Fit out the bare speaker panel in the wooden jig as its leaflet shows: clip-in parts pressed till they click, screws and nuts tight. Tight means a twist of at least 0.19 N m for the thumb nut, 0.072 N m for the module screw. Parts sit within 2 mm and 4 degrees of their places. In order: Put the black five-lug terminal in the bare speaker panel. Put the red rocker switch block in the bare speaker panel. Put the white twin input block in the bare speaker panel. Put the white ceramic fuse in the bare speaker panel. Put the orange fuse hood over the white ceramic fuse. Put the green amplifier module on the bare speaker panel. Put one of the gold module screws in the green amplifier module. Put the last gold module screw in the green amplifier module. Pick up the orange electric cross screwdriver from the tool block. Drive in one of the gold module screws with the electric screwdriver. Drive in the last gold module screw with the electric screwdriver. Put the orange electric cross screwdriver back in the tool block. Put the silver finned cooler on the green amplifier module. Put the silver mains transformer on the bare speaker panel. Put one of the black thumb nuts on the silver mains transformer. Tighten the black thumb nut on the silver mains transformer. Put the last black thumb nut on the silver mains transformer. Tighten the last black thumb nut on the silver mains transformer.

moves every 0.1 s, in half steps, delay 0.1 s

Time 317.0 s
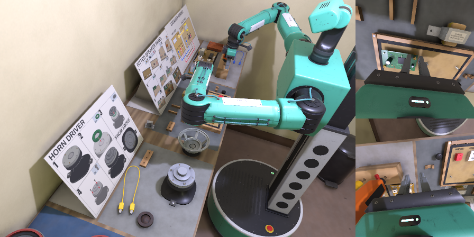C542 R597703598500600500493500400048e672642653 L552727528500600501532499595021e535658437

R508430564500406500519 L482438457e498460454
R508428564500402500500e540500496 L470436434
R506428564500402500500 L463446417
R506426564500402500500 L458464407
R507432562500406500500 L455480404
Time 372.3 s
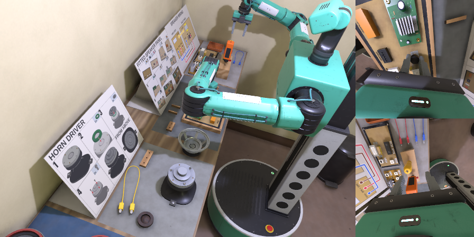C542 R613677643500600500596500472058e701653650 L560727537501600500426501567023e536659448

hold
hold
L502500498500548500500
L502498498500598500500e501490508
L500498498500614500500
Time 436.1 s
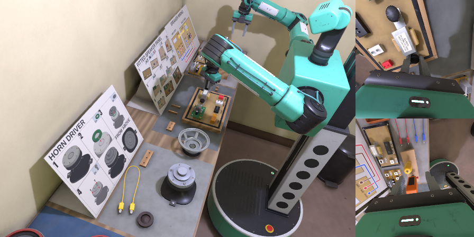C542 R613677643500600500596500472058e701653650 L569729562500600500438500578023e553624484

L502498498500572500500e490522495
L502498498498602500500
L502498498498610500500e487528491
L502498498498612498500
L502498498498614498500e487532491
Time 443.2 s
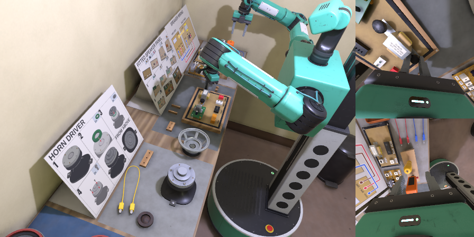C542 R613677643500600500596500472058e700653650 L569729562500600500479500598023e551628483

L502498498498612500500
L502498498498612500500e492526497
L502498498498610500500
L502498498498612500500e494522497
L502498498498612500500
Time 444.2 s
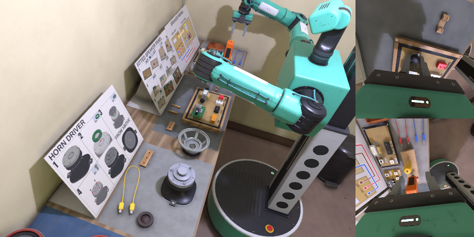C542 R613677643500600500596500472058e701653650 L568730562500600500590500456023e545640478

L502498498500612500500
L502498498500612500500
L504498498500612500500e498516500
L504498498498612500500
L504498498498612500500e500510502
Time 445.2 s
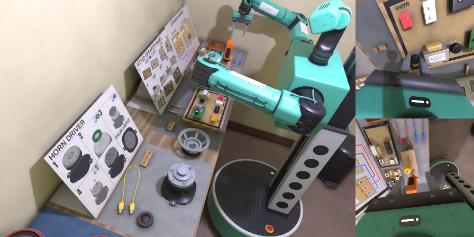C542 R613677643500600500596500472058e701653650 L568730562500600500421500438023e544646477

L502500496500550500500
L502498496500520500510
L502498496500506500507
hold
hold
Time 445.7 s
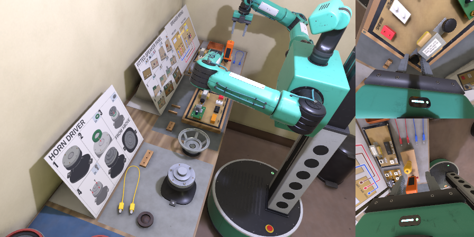C542 R613677643500600500596500472058e700653650 L569730562500600500402500479030e544647476

L502482498500488502500
L502454498500468500500
L502448498500442500500e504464502
L502472498500416500500e504476504
L502492498500400500500e505486506
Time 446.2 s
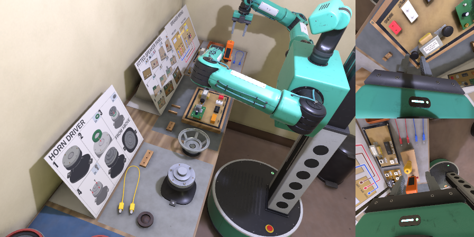C542 R613677643500600500596500472058e700653650 L569723562500600500410500456030e544642475

L502498498502396500500e505490508
L500498498502396500500
L502498498500396500500e505490506
L502498498500394500500
L502498498500394500500e507484509
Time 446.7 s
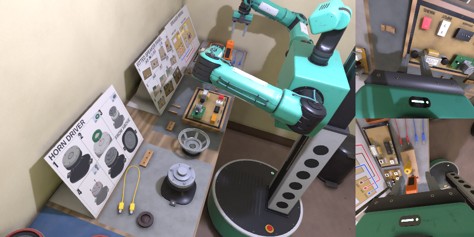C542 R613677643500600500596500472058e700653650 L569722562500600500485500401030e545639476

L500498498502396500500
L500498498500396502500
L502498498500396500500e507486507
L502498498502396500500
L502512498502392500500e507490509
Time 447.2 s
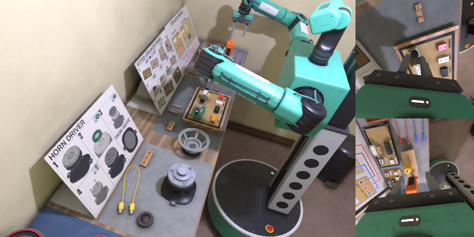C542 R613677643500600500596500472058e701653650 L569722562500600500575500434030e546634477

L502540498500388500500e510502519
L502544498500408500500e508510519
L500526498502448500500e503510510
L500508498502480500500
hold
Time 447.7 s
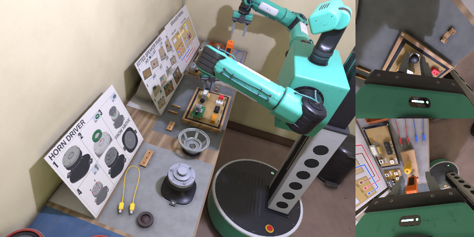C542 R613677643500600500596500472058e700653650 L569729562500600500599500512030e548634480

hold
L502498498500500500500
hold
L502498498500500500483
hold
hold
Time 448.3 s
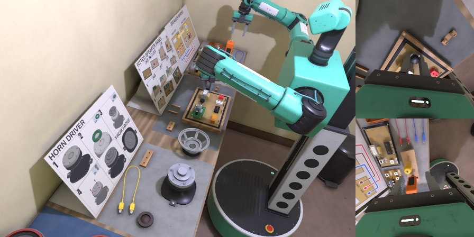C542 R613677643500600500596500472058e700653650 L568730562500600500599500514023e548634480

hold
L502498498500526500500
L502498498500572500500e496516500
L502498498500602500500
L502498498498612500500e493522495
L502498498498612500500
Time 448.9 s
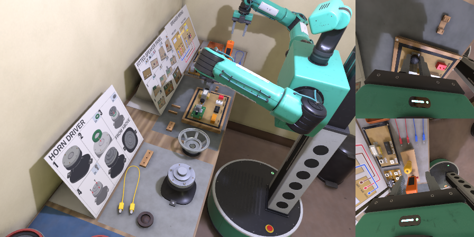C542 R613677643500600500596500472058e701653650 L568730562500600500595500469023e547636479

L502500498498614500500e496518496
L502500498500614500500
L502500498500614500500e498514500
L502500498498614500500
L502500498498612500500
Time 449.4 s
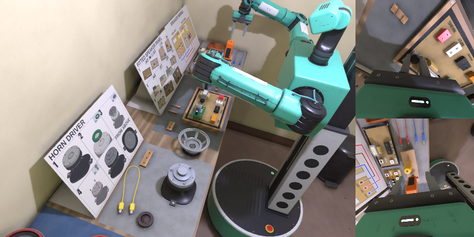C542 R613677643500600500596500472058e701653650 L568730562500600500517500401023e545641478

L502500498498612500500e498516500
L502500498498614500500
L502500498498614500500e500510502
L502500498498614500500
L502500498498592500500
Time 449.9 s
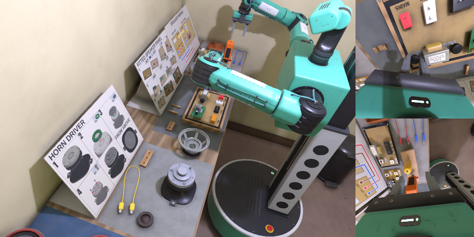C542 R613677643500600500596500472058e701653650 L568730562500600500422500438023e544644477

L502500498500550500500
L502500498500520500510
L502500498500504500507
hold
hold
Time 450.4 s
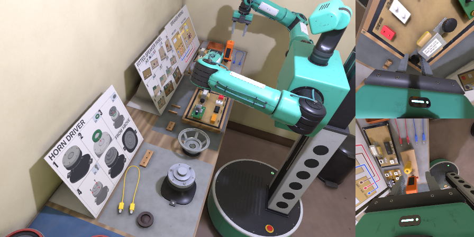C542 R613677643500600500596500472058e700653650 L569730562500600500402500479030e544646477

L502480496500488500500e502484502
L502450496500468500500e502466496
L502446498502442502500e504464500
L502470498500416502500e504476502
L502494498500402500500e505488506
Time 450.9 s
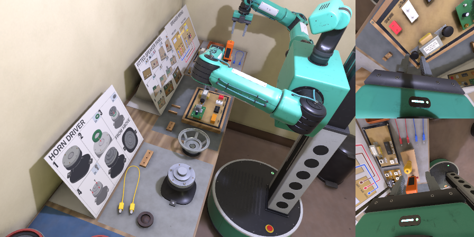C542 R613677643500600500596500472058e700653650 L569722562500600500410500456030e544640476

L500500498502396500500
L500500498502396500500e505490506
L502498498500396500500
L502496498500396500500e507484507
L502498498502394500500
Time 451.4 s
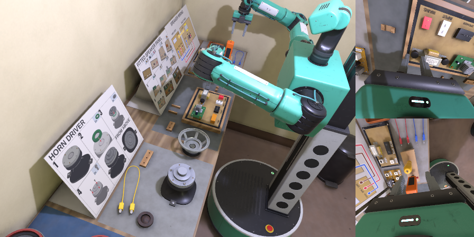C542 R613677643500600500596500472058e700653650 L569722562500600500485500401030e545637477

L502498498502394500500e507484507
L502498498500396500500
L502498498500398500500e509482509
L502500498502396500500
L500512498502392500500e509488511
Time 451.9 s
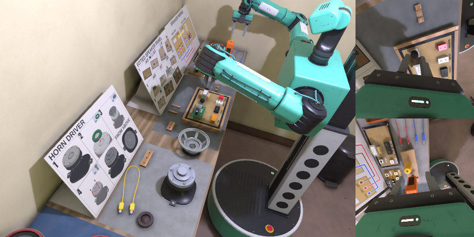C542 R613677643500600500596500472058e701653650 L569722562500600500575500434030e547632478

L500538498500388500500e510500517
L500544498500408500500e510508523
L502528498500448500500
L502508498502480500500
L502500496502494500500
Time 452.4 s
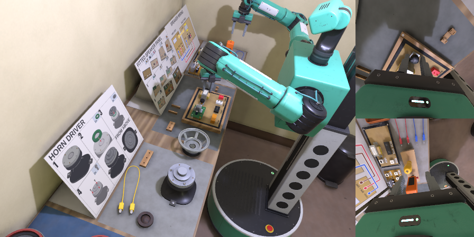C542 R613677643500600500596500472058e700653650 L568730562500600500599500512030e549630482

hold
hold
hold
hold
L502498498500500500483
hold
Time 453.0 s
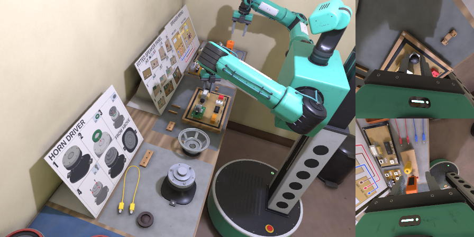C542 R613677643500600500596500472058e700653650 L569730562500600500599500514030e549631482

hold
hold
L502500498500508500500
L502500498500548500500
L502500498500590500500e492526497
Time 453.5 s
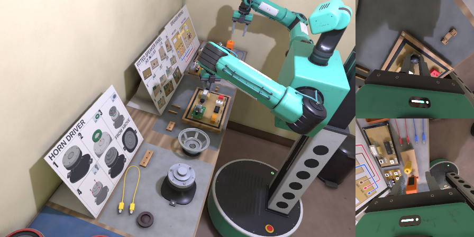C542 R613677643500600500596500472058e700653650 L568730562500600500600500508023e549631481

L502500498498610500500
L502500498498614500500e494522497
L502500498500616500500
L504500498500616500500e494522497
L504500498498612500500
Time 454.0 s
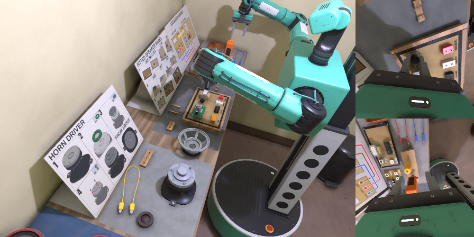C542 R613677643500600500596500472058e701653650 L568730562500600500548500412023e546637479

L502500498498614500500e496522498
L502500498500616500500e496518496
L502500498500616500500
L502500498500616500500e496518496
L500500498500616500500
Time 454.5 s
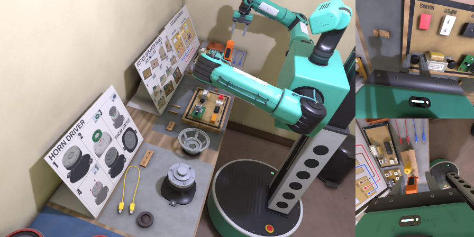C542 R613677643500600500596500472058e701653650 L569730562500600500455500410023e545641478

L500500498500616500500e498516500
L502500498500608500500
L502500500500574500500
L502500500500536500500
hold
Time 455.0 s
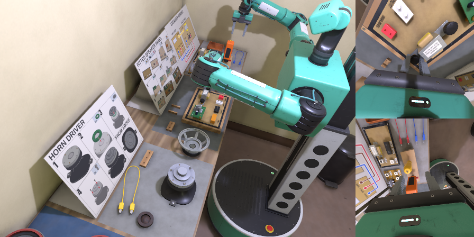C542 R613677643500600500596500472058e700653650 L568730562500600500403500476023e544644477

L502500498500504500500
hold
hold
L502500498500502500510
L502500498500502500507
hold
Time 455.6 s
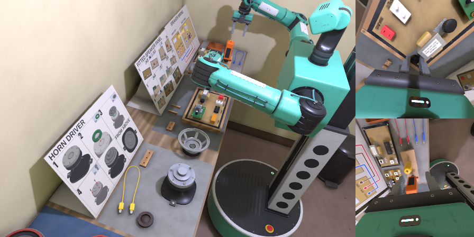C542 R613677643500600500596500472058e701653650 L569730562500600500402500478033e544645477

hold
hold
hold
L502456498e502472496
L502416498e503450494
L502414498e503454492
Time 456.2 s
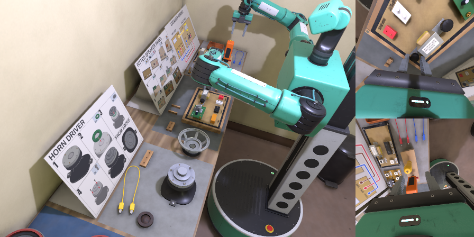C542 R613677643500600500596500472058e700653650 L568724562500600500402500479030e544642477

L502428496500500500540e503466494
L502428498500500500540e506464495
L502420498500500500540e508460497
L502432498500500500524
L502454498
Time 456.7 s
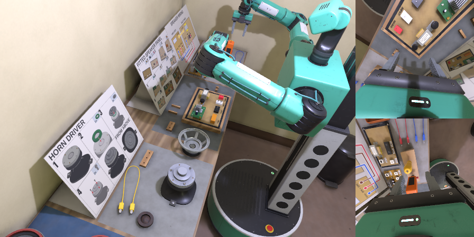C542 R613677643500600500596500472058e700653650 L569703562500600500402500479088e545630474

L502478498
hold
L500498498
hold
L502498496
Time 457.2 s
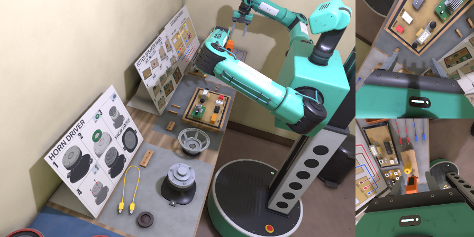C542 R613677643500600500596500472058e700653650 L569699562500600500402500479088e546627473

hold
hold
hold
hold
hold
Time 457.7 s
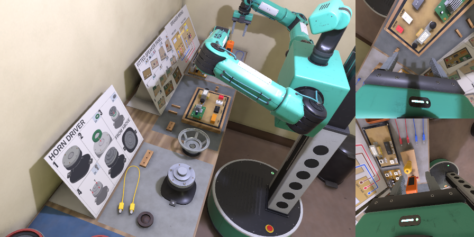C542 R613677643500600500596500472058e700653650 L569699562500600500402500479088e546627473

done
